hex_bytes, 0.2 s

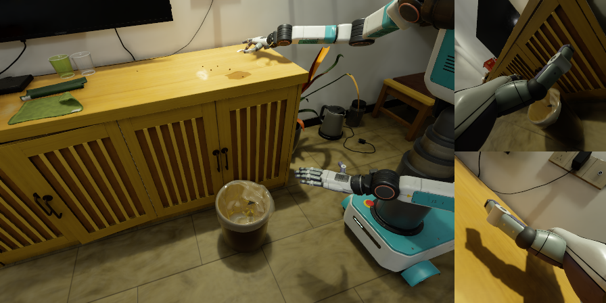R 111 411 1267, -30 89 33, -59 -45 68, 76, tips 117 32 45, 22 102 119, 5 144 103, -17 136 98, -36 118 85. L 290 671 569, -37 90 22, 77 43 -47, 93, tips 117 -34 41, 26 -137 95, 4 -146 101, -17 -139 95, -39 -121 81. Camera 1120, -4 64 77, 100 6 0

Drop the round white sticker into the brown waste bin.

7FE8B77558008008003568008008008047D880D800800800800800800800800800800800800800800800000800800800800800800800800800800800800800800800
